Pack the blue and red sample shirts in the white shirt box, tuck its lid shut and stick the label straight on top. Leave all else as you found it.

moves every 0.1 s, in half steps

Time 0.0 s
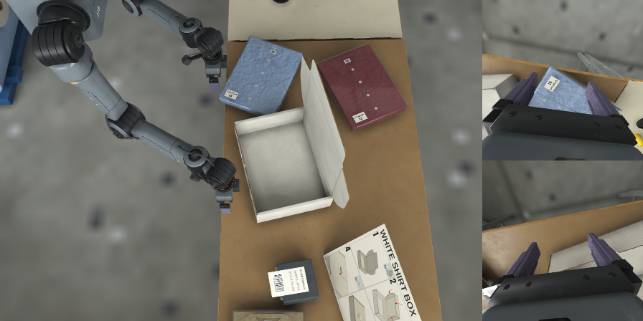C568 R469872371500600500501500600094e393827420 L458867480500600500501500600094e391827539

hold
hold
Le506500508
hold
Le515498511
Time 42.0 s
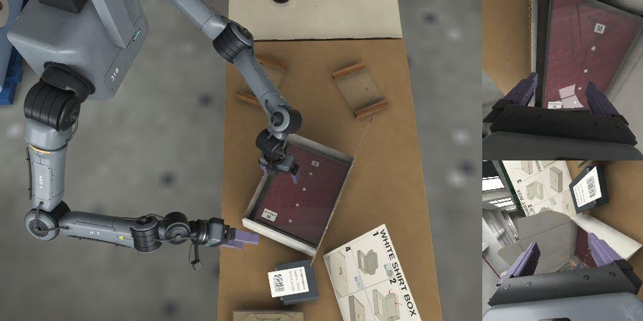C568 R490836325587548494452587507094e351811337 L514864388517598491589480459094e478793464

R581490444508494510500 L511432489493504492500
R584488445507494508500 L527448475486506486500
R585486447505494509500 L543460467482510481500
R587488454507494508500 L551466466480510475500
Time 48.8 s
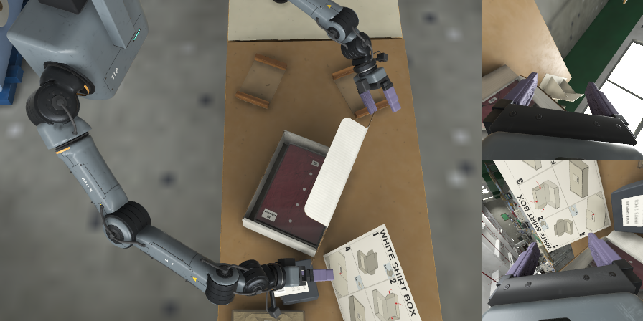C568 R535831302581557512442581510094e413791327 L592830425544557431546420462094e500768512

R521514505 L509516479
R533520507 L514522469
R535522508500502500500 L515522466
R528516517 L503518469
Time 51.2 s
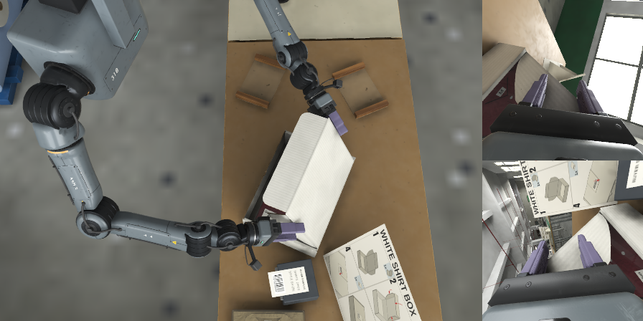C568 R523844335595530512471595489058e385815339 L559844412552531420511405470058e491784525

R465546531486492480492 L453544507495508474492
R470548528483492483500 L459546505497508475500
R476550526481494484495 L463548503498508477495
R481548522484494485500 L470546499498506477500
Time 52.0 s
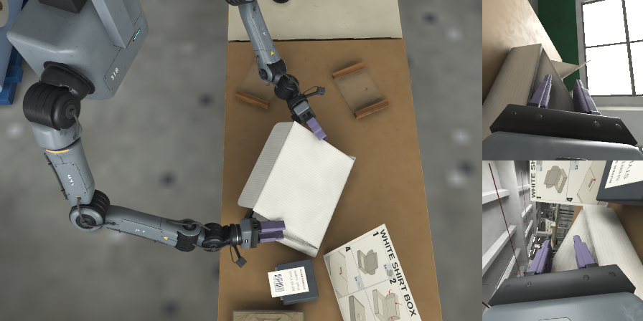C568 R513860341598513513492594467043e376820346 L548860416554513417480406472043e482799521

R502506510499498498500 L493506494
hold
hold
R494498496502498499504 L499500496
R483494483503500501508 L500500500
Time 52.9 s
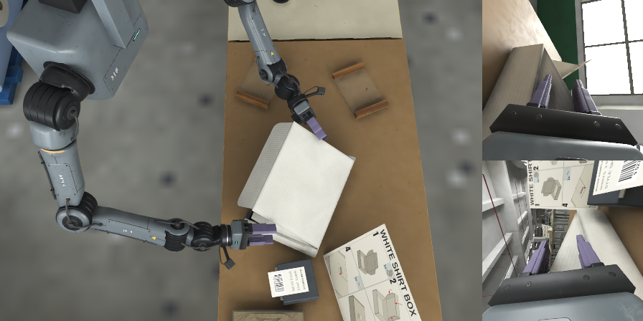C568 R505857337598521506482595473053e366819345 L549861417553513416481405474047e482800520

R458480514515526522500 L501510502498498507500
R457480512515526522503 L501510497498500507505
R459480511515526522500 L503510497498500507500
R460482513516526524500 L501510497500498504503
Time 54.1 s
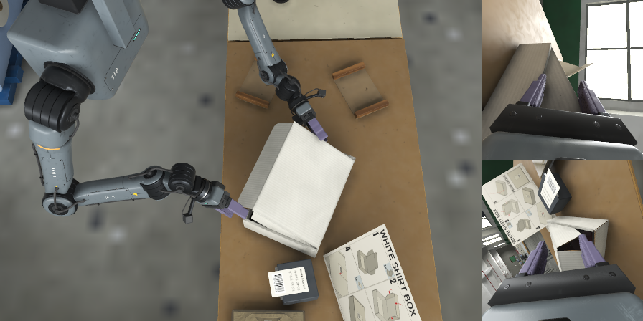C568 R480845350567568472437573526062e355823357 L549864417553515417489404476063e481801519

R531494576e585492448
R539500581501502504500e607492460
R544508575e609490476
R547514555e589492492
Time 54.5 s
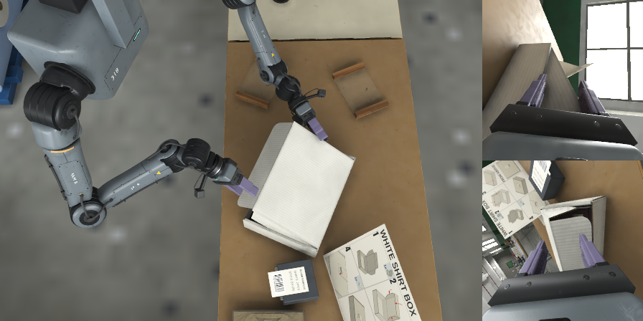C568 R487845366564571471436570530062e376821348 L549864417553515417489404476063e481801519

R542524525e545508524
R536532499500500500500e509522546
R528536489e492522548
R524538489e493516539
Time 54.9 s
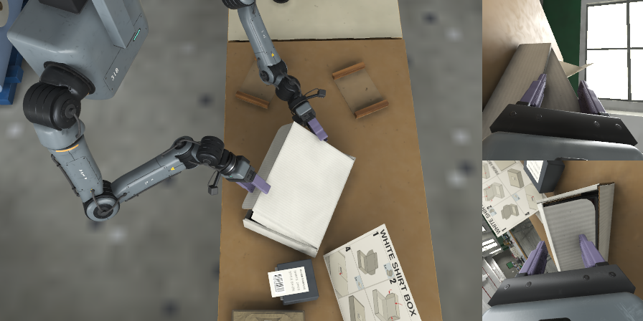C568 R497851370564571471436570530062e381824355 L549864417553515417489404475062e481801519

R518538491e495512527
R512536493e497508520
R507532495e497506514
R501532497e493504511
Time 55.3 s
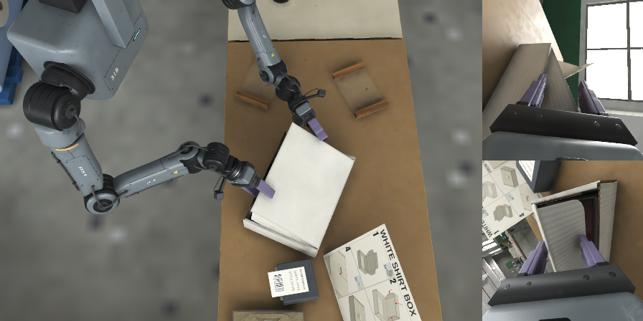C568 R500858369564571471435570530063e380826360 L549864417553515417489404475062e481801519

R497532499500500500497
R496532500500500500509
R496528500
R496520500 L498504501
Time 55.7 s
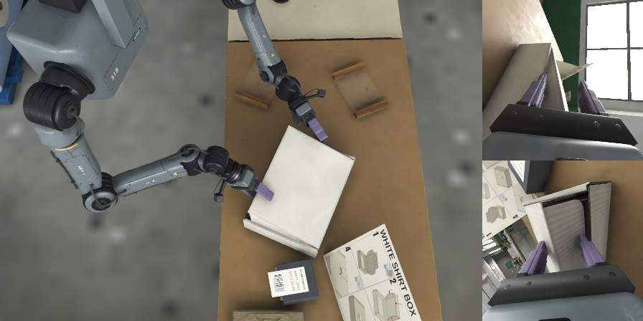C568 R499865369564571471436571529061e378827361 L549864417553515417489404475062e481801519

R491512504 L500498506
R481504507 L502490516501500502503
R471504513 L502474538
R469510514 L499460554500500500505
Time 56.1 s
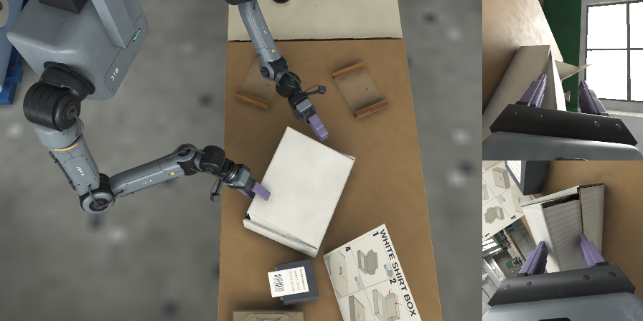C568 R496867370564571471436571529062e376827361 L550863419553516417490404475063e482798524

R478526510 L501454564e508454567
R488540507 L499454565
R493544505 L500462556
R497540503 L498472541
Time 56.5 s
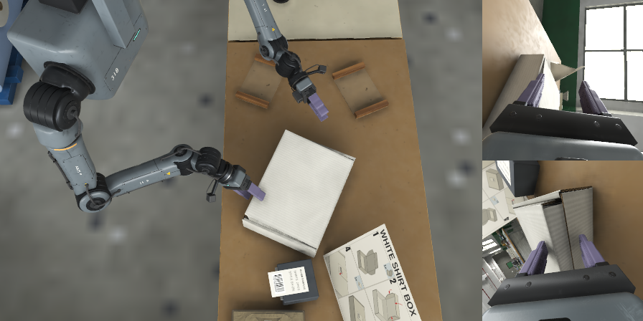C568 R492874372564571471436571530062e373827361 L550852434553516417490404475068e482789538

R498534501 L499484520
R498526501 L500494506500502500503
R500518500
R500512500
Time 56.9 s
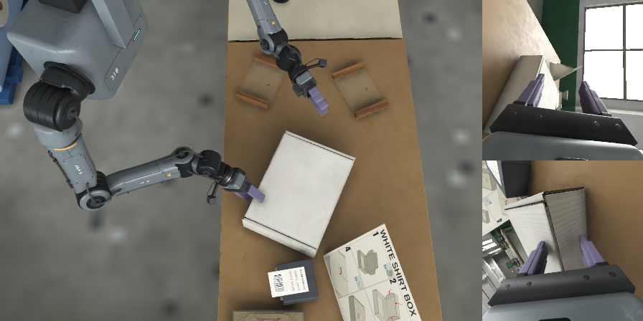C568 R492880372564571471436571530062e373828363 L549850437553516416490404475068e482787541

hold
hold
R500502500
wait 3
R493474503 L503508486506504504484
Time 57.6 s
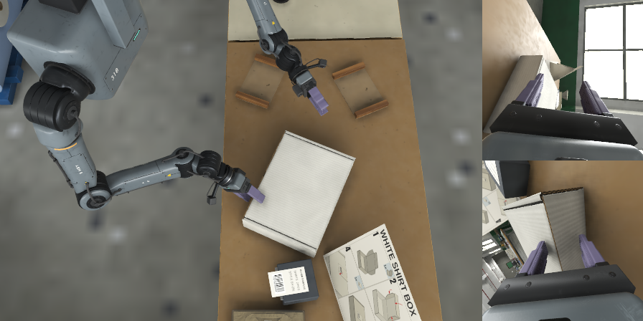C568 R492881372564571471436571530062e373828363 L549850437552516416490404475071e482787541

R487446505500500500500 L508514469512512508460
R484428497499498498500 L510518453518518513500
R482426487499496496491 L512522446523520517460
R481450460500490494500 L510520443526520518460
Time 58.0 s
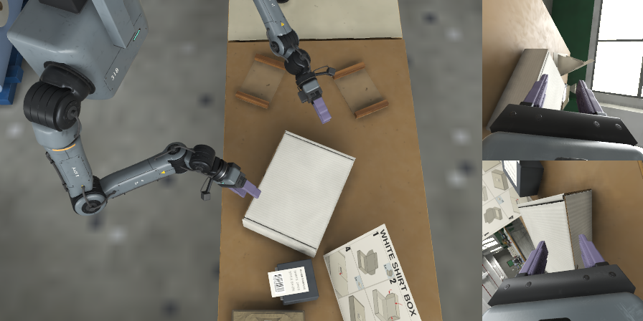C568 R488866371566570471436572528062e370826358 L551854428540531414495407464048e488784534

R485480433498484488481 L508516443527520520460
R486504411496478484500 L504512443527520520466
R489516404497474482475 L504506443529518519500
R494518400499474481500 L503502441529516519500
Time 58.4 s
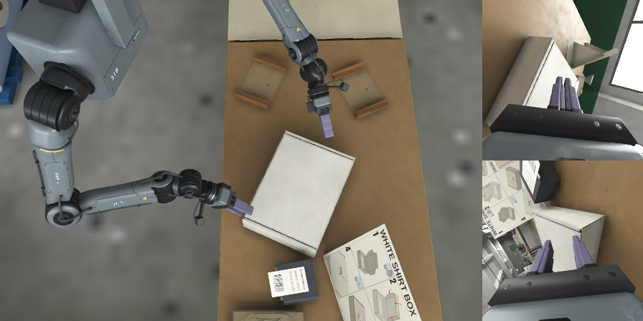C568 R485865354576561481441579517036e356818347 L553857415522553418501416446000e495777520

R502518397501474480500 L502500444527516520500
R508516397500474478500 L501498452523512517500
R512514397500476478500 L500494466519508512500
R517514397500476478500 L500496483511504507500
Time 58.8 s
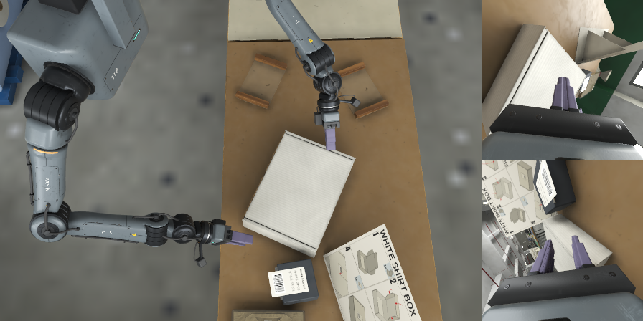C568 R487869331587549496452587507036e354810335 L553856405507568427505427432000e499771502

R521512398498476477500 L500498496
R519510399498476477500
R519510403500476477500
R517508415499480481500
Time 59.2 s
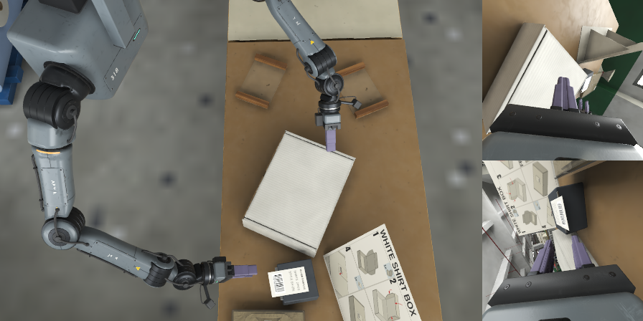C568 R491871309594532513468595498036e367807329 L553856404506569428505428431000e499770501

R513506437499486485500
R504504466499492492500
R500502489 L498502501
hold
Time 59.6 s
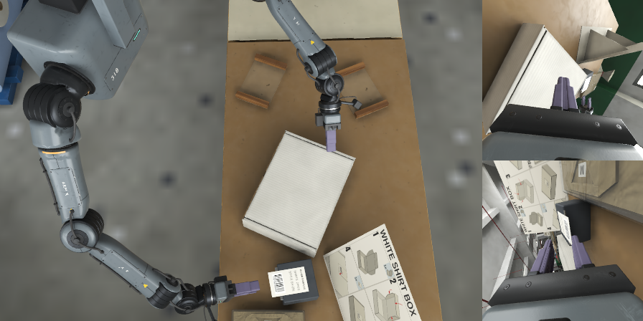C568 R493872300595525520475597495036e378806328 L553856404506569428505428431000e499771501

hold
hold
hold
R511508502
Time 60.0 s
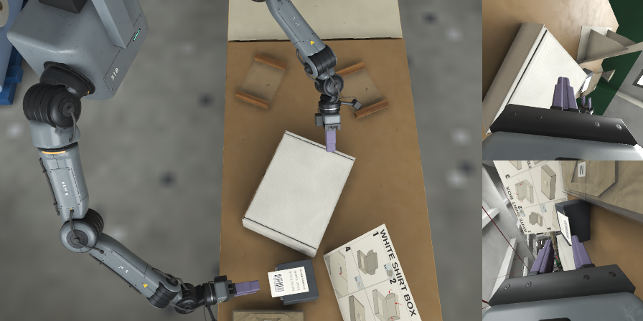C568 R493872300595526519474597495036e378806328 L553856404506569428505428431000e499771501

R526516505
R538522509
R541522508
R538518509
